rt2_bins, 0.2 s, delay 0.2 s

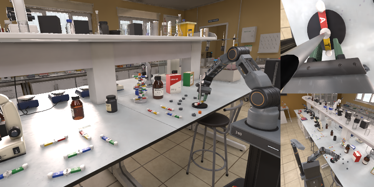R 31 -463 956, 39 11 -91, 27 -96 0, 35. Base. Camera 1049 448 1369, -43 -87 -26, -89 45 -5

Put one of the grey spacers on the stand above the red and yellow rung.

0 136 97 146 113 170 150 116 128 128 128
